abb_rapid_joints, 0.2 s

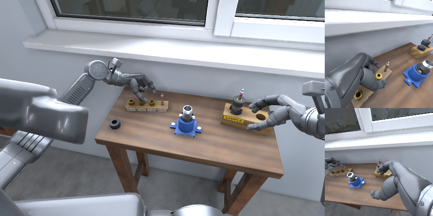R joints -1 55 67 124 -91 97 -128, 348 -440 187, 32 60 -73, 88 -47 0, 60, tips 15 9 124, 24 84 125, 6 84 125, -10 41 66, -21 39 59. L joints 77 0 -46 60 77 -66 20, 594 -148 75, -39 -56 -73, -82 58 0, 28, tips 15 -16 124, 15 -77 125, 6 -43 75, -10 -40 66, -22 -39 59. Torso joints 179. Camera 9 -175 586, 71 -3 -71, -7 -100 -2
T_ROB_R: MoveAbsJ [-0.8,55.4,67.1,123.9,-91.1,96.8,-128.5], vmax, fine, tool0;
T_ROB_R: g_MoveTo 60.1;
T_ROB_R: Set_thumb [15.3,9.2,124.1];
T_ROB_R: Set_index [23.8,84.3,125.3];
T_ROB_R: Set_middle [6.5,84.1,125.1];
T_ROB_R: Set_ring [-10.0,40.6,66.4];
T_ROB_R: Set_little [-21.2,38.9,59.5];
T_ROB_L: MoveAbsJ [76.6,0.5,-45.9,60.0,76.6,-66.0,20.4], vmax, fine, tool0;
T_ROB_L: g_MoveTo 28.5;
T_ROB_L: Set_thumb [15.3,-16.5,124.4];
T_ROB_L: Set_index [15.3,-76.5,125.3];
T_ROB_L: Set_middle [6.1,-43.4,74.5];
T_ROB_L: Set_ring [-9.9,-40.0,66.3];
T_ROB_L: Set_little [-21.5,-38.7,59.3];
Set_torso [178.6];

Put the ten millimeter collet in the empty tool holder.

T_ROB_R: g_MoveTo 60.3;
T_ROB_R: Set_thumb [15.3,8.9,124.1];
T_ROB_R: Set_index [23.8,84.5,125.3];
T_ROB_R: Set_middle [6.4,83.9,125.0];
T_ROB_R: Set_ring [-10.1,40.6,65.9];
T_ROB_R: Set_little [-20.8,39.0,59.2];
T_ROB_L: MoveAbsJ [76.3,-0.3,-45.9,57.9,76.6,-65.2,18.6], vmax, fine, tool0;
T_ROB_L: g_MoveTo 22.5;
T_ROB_L: Set_thumb [15.3,-20.4,124.4];
T_ROB_L: Set_index [15.3,-73.1,125.3];
T_ROB_L: Set_middle [6.1,-44.1,74.7];
T_ROB_L: Set_ring [-10.7,-40.1,65.9];
T_ROB_L: Set_little [-21.3,-38.7,59.2];
